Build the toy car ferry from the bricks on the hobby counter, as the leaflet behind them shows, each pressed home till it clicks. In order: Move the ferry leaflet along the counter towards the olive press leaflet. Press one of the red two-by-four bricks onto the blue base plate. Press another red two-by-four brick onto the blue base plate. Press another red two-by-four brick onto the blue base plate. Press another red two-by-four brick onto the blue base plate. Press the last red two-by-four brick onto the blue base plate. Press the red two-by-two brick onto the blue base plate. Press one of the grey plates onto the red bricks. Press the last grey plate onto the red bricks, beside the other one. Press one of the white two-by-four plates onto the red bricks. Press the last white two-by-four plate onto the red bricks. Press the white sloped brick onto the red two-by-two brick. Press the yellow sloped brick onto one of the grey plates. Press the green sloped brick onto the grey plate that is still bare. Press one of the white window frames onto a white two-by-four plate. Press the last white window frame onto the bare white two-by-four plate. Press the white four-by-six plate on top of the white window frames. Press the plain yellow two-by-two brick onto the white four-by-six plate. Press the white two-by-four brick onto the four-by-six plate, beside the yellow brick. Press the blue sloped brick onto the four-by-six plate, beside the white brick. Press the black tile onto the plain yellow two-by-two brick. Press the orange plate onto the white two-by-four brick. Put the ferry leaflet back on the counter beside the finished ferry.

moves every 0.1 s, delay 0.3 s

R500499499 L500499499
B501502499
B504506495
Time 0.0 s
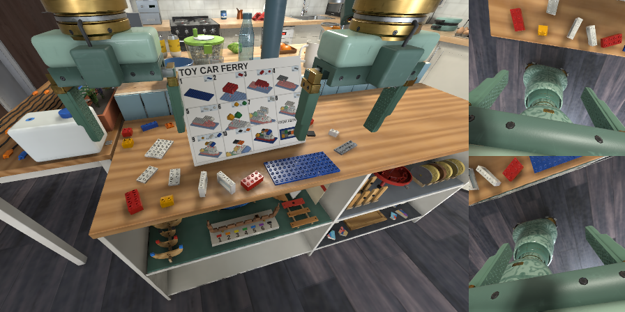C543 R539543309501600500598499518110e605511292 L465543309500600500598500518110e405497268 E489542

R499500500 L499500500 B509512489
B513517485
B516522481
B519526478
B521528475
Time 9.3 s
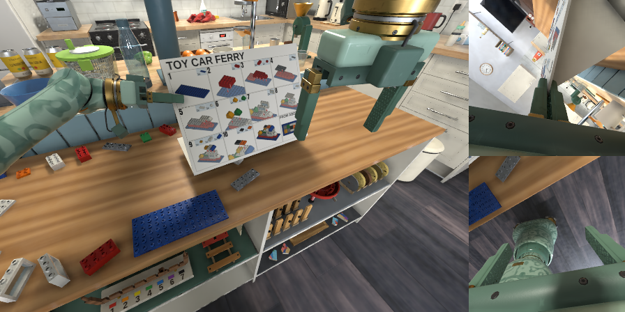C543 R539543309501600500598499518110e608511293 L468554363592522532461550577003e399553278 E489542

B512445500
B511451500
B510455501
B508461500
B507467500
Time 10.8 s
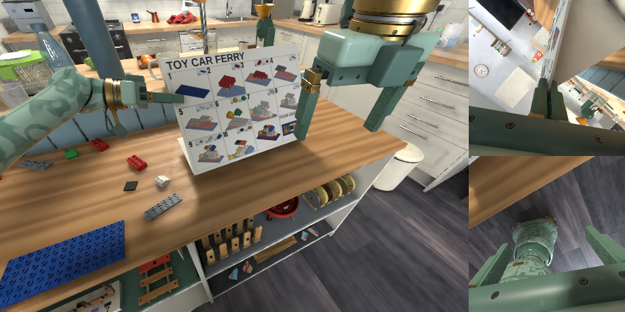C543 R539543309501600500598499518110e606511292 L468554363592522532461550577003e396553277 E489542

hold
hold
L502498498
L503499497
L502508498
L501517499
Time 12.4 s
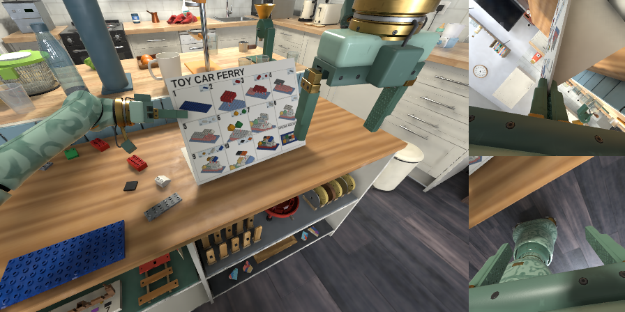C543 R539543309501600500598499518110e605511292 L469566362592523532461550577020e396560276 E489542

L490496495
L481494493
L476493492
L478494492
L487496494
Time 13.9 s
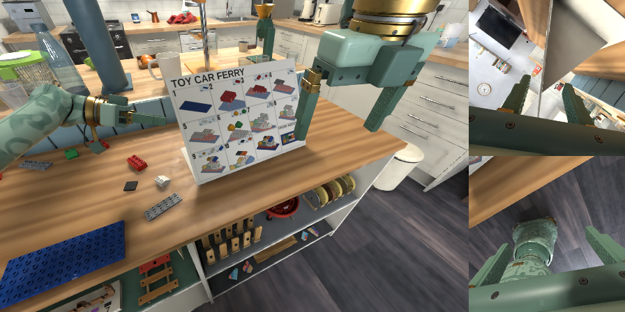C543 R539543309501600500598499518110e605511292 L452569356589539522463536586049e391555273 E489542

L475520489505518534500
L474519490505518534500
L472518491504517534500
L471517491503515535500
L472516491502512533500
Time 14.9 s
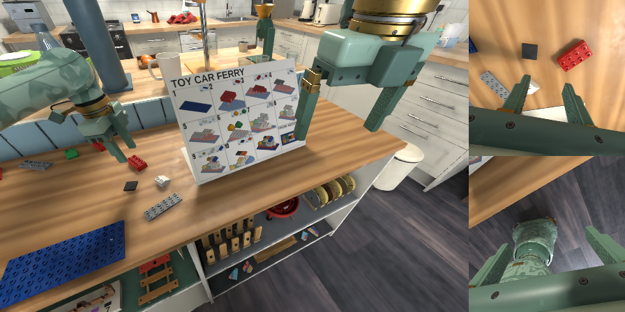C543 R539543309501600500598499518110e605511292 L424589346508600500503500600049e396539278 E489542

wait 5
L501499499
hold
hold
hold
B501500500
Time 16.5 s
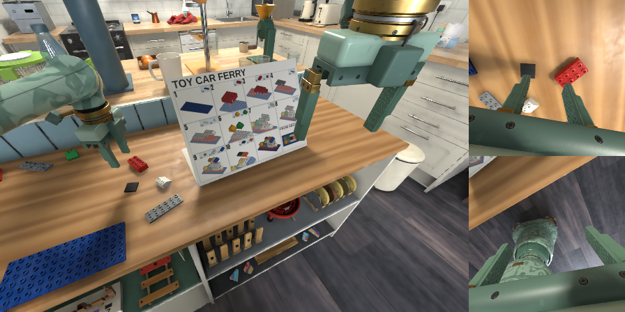C543 R539543309501600500598499518110e605511292 L421591345501600500504500600049e395539278 E489542

B518512500
B519512499
B520513499
B521514499
B520513499
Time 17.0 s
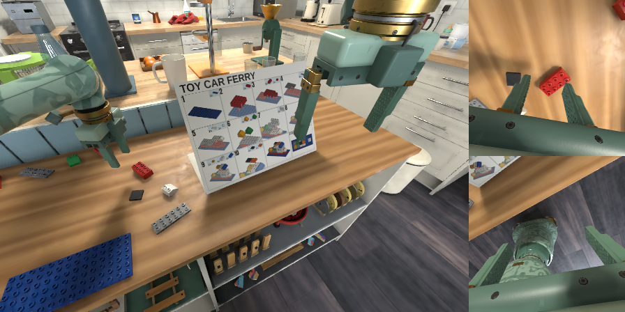C543 R539543309501600500598499518110e606511292 L421591345501600500504500600049e395539278 E489542

B519512499
B517511499
B515510499
B513509499
B510507500
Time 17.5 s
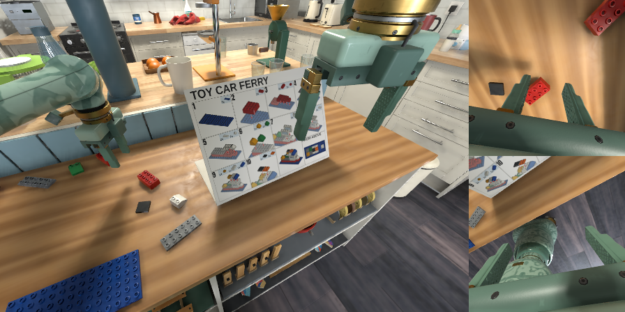C543 R539543309501600500598499518110e605511292 L421591345501600500504500600049e395539278 E489542

B507505500
B504502500
hold
hold
hold
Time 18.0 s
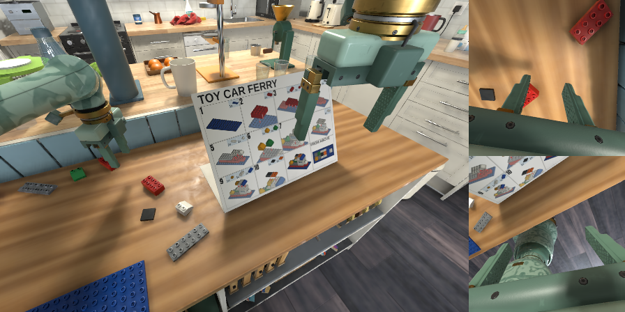C543 R539543309501600500598499518110e606511292 L421591345501600500504500600049e395539278 E489542

hold
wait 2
L487502507502506503500
L474504515503513507500
L467506519504520510500
L464506520505524513500
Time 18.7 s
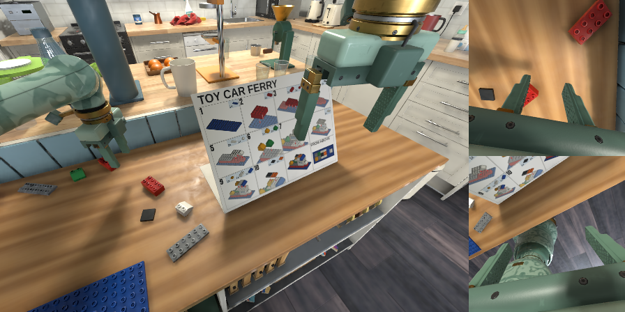C543 R539543309501600500598499518110e605511292 L421591345500600500505500600049e395540278 E489542

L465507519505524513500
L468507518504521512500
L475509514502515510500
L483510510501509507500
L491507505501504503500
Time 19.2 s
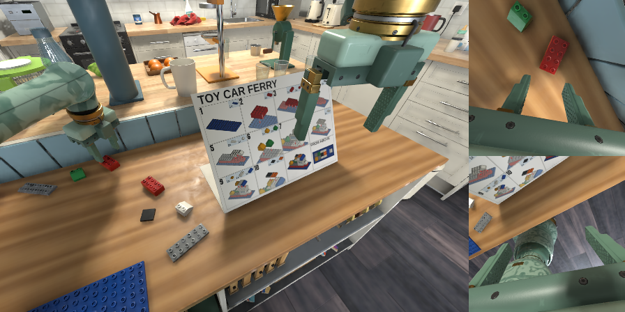C543 R539543309501600500598499518110e605511292 L403594356483598510542498591049e397544279 E489542

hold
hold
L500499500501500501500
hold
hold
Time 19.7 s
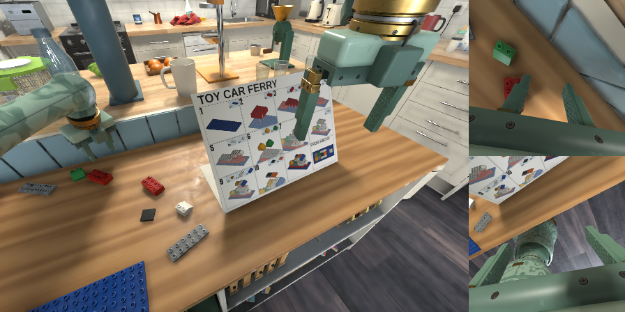C543 R539543309501600500598499518110e605511292 L397598359477596514553500585049e399546280 E489542

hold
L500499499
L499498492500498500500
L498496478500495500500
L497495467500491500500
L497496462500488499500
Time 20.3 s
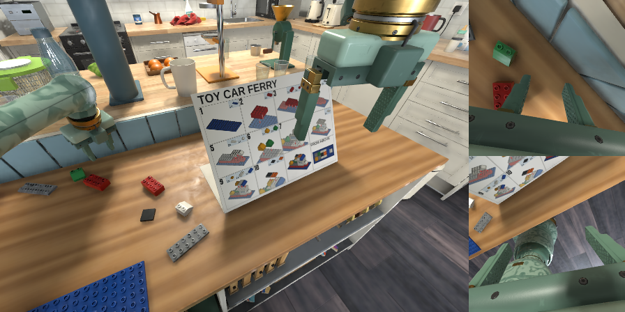C543 R539543309501600500598499518110e605511292 L397598358476596515552500586049e397546279 E489542

L497499465499489499500
L498502473499492500500
L499503483
L500502492499498500500
hold
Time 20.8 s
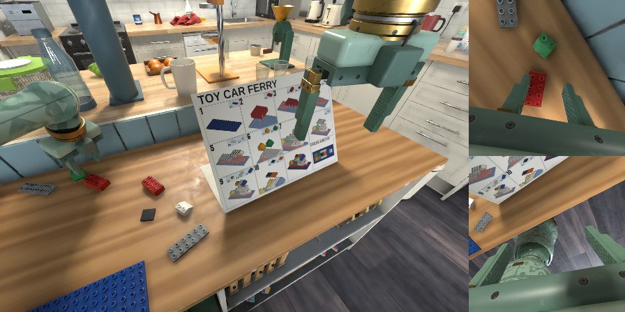C543 R539543309501600500598499518110e605511292 L395597342474596511537499593049e384544268 E489542

hold
hold
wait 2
L499499500
hold
hold
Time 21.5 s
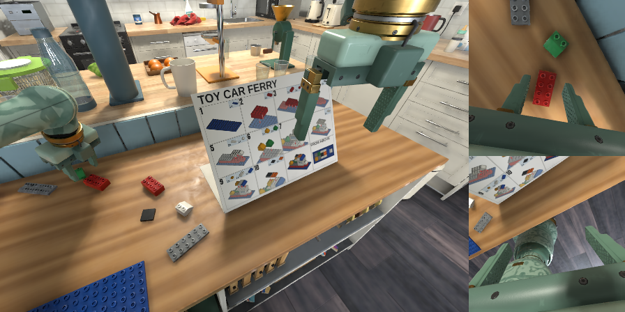C543 R539543309501600500598499518110e605511292 L395597340474596509535500594049e383544267 E489542

hold
L508508497
L514517494
L511520495
L504518498
L501514499
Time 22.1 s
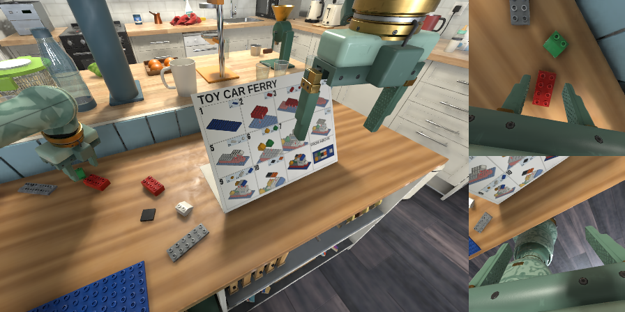C543 R539543309501600500598499518110e605511292 L397600339474596509535500594049e384546267 E489542

L500509500
L500504500
hold
hold
L500499499501500499460
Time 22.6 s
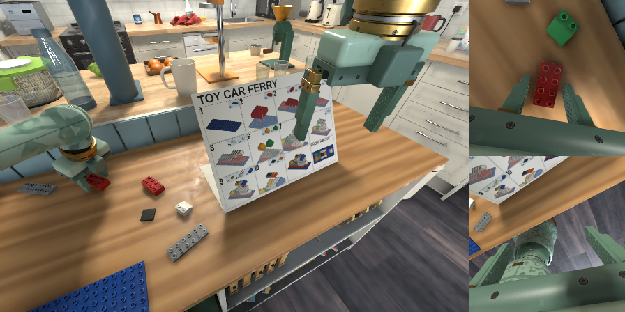C543 R539543309501600500598499518110e605511292 L399608338474596509535500594049e384549267 E489542

L500499499500500499460
L500500500500500500469
hold
hold
hold
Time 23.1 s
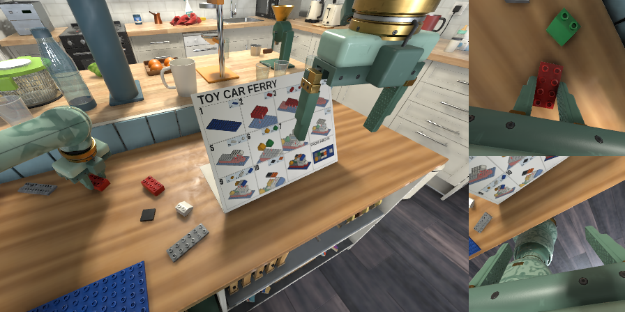C543 R539543309501600500598499518110e605511292 L399608338475596509535500594030e384549267 E489542

L506485498500506500500
L513471496500514500500
L524468493500524500500
L533475492499533500500
L535482491499534500500
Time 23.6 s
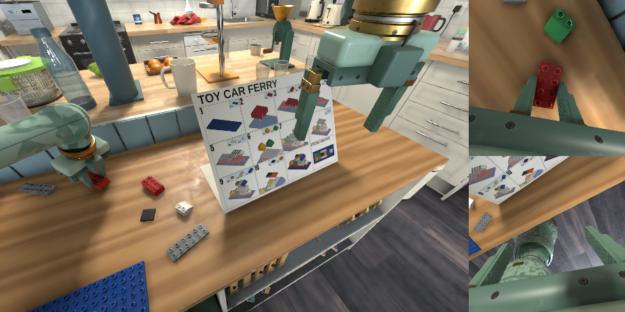C543 R539543309501600500598499518110e605511292 L401602338475596513544499590030e383547266 E489542

L533485491500531500500
L530487492500524500500
L525489493500516500500
L515493496500508500500
hold
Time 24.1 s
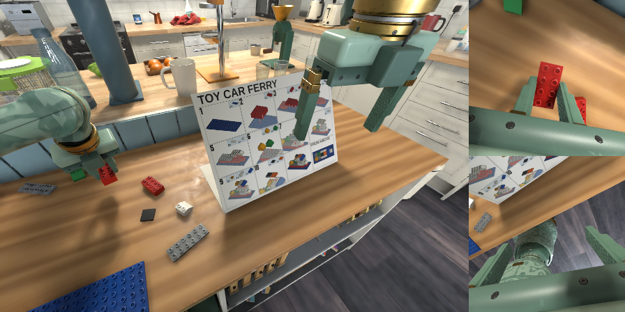C543 R539543309501600500598499518110e605511292 L418592333485596524585500553030e381545264 E489542

hold
L500500499
B500500501
B498500508
B494500520
L499499499500500499500 B489500534
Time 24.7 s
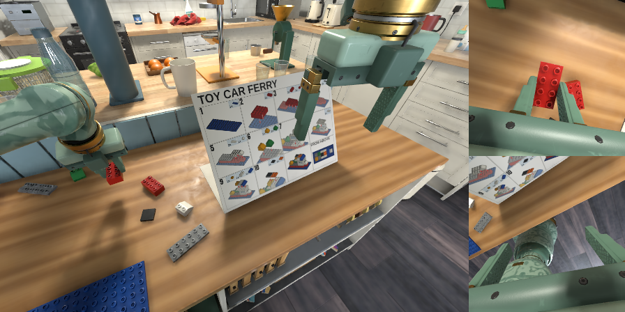C543 R539543309501600500598499518110e605511292 L422590332487596525588500547030e381544265 E489542

B484500548
B481499559
B479499566
B477499571
B476499574
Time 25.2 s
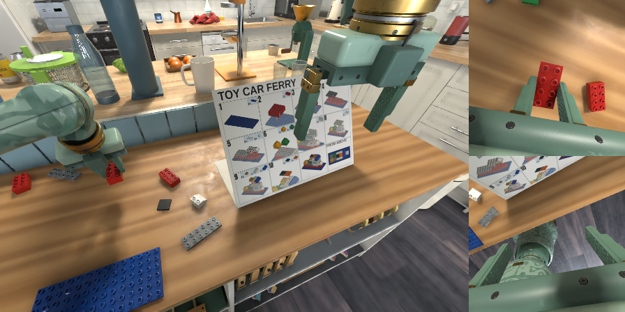C543 R539543309501600500598499518110e603511293 L422590332487596524588499547030e380544261 E489542

B476499573
B478499568
B480499561
B484499550
B488500538
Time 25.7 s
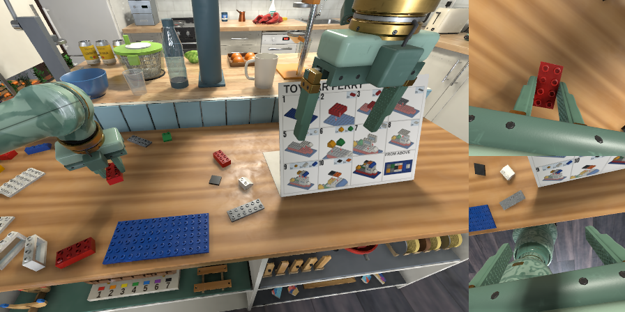C543 R539543309501600500598499518110e604511294 L422590332488596525588499547030e380544261 E489542

B492500524
hold
hold
hold
hold
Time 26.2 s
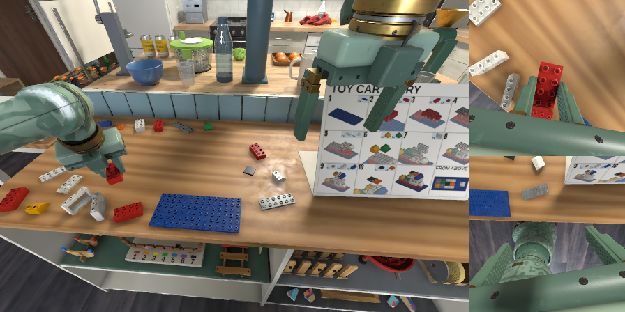C543 R539543309501600500598499518110e606511292 L422590332488596525588499547030e382544265 E489542

hold
hold
hold
hold
L503500499500502500500
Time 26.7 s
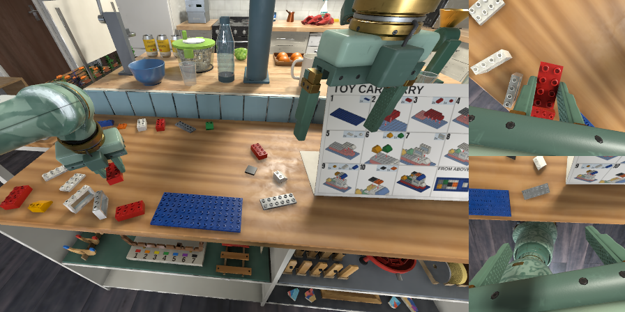C543 R539543309501600500598499518110e605511292 L422590332488596525588499547030e381544265 E489542

L517501495500510500500
L533502491500519500500
L542502488500528500500
L545502487500534500500
L543503487500537500500
L541503488500538500500
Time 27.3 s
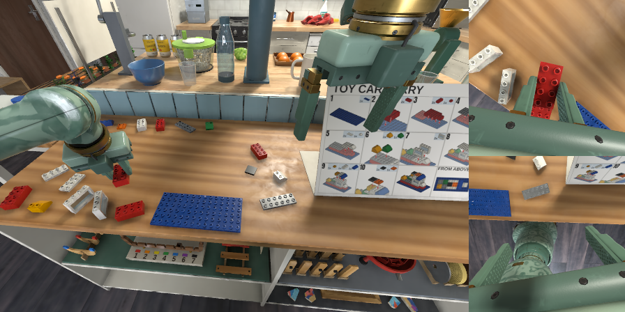C543 R539543309501600500598499518110e605511292 L431591330492596527596500529030e383546267 E489542

L539503489499538499500
L537502489499538499500
L537502488500538500500
L536503488501538500500
L537503487500538500500e519515512
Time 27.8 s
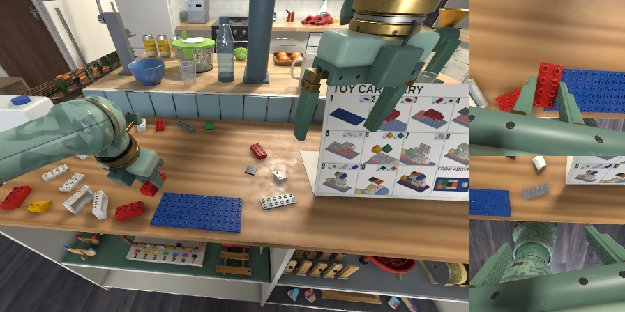C543 R539543309501600500598499518110e605511292 L454593324511596525592499461030e388552271 E489542

L537503487500538500500e522515513
L538504487500538500500e525513514
L539506486500537500500e528512515
L540509485500534500500e531513515
L538511486500530500500
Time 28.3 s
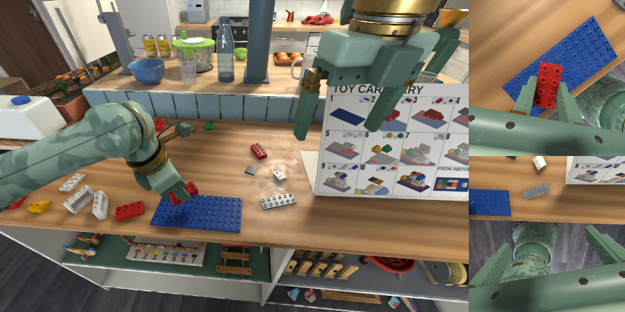C543 R539543309501600500598499518110e605511292 L473594317525596512545500411030e399559278 E489542

L528515490500521500500
L517518493500512500500
L507512496501505499500
L502504498
hold
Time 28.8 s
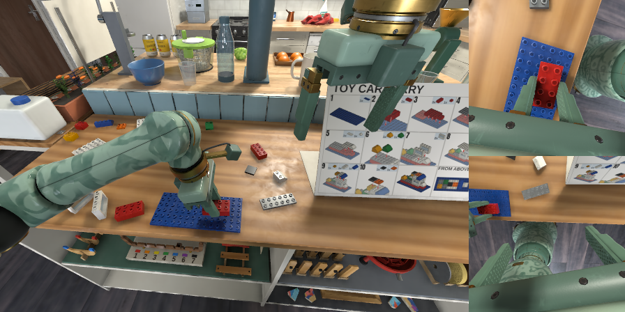C543 R539543309501600500598499518110e605511292 L491601310527596497493499400030e413566283 E489542

hold
L500501499
L500503499
L501504500
L501503500
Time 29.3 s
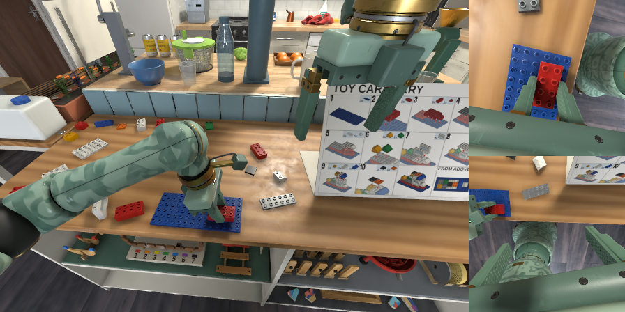C543 R539543309501600500598499518110e605511292 L492603310528596498491500400030e413567283 E489542

L499502499
hold
L499500498
L501500498500501501500
L502500499
